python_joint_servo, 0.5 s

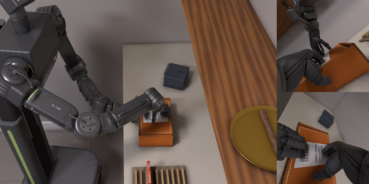R joints 61 17 -67 66 68 -64 -20, 587 -26 98, -8 -15 -99, 47 87 -17, 62, tips 12 2 104, 18 77 105, 4 76 105, -10 77 102, -23 78 91. L joints 12 4 -55 93 -56 -67 77, 506 -19 70, 59 5 -80, -79 -16 -59, 47, tips 13 -10 104, 18 -69 105, 3 -71 105, -11 -69 102, -23 -71 92. Torso joints 801. Base. Camera 622 -991 1230, -9 70 -71, 99 12 -1
right.servo_j([1.059, 0.292, -1.172, 1.156, 1.188, -1.118, -0.346])
right.gripper.move(0.062)
right.move_thumb(0.012, 0.002, 0.104)
right.move_index(0.018, 0.077, 0.105)
right.move_middle(0.004, 0.076, 0.105)
right.move_ring(-0.010, 0.077, 0.102)
right.move_little(-0.023, 0.078, 0.091)
left.servo_j([0.213, 0.063, -0.952, 1.630, -0.984, -1.173, 1.348])
left.gripper.move(0.047)
left.move_thumb(0.013, -0.010, 0.104)
left.move_index(0.018, -0.069, 0.105)
left.move_middle(0.003, -0.071, 0.105)
left.move_ring(-0.011, -0.069, 0.102)
left.move_little(-0.023, -0.071, 0.092)
torso.move(0.801)
base.move(0.000, 0.000, 0.000)

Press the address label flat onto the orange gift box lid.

right.servo_j([1.074, 0.256, -1.169, 1.075, 1.198, -1.119, -0.382])
right.gripper.move(0.065)
right.move_middle(0.002, 0.083, 0.106)
right.move_ring(-0.010, 0.078, 0.102)
right.move_little(-0.023, 0.078, 0.090)
left.servo_j([0.216, 0.062, -0.949, 1.624, -0.974, -1.169, 1.346])
left.gripper.move(0.044)
left.move_index(0.017, -0.069, 0.105)
left.move_middle(0.004, -0.065, 0.105)
left.move_ring(-0.011, -0.070, 0.102)
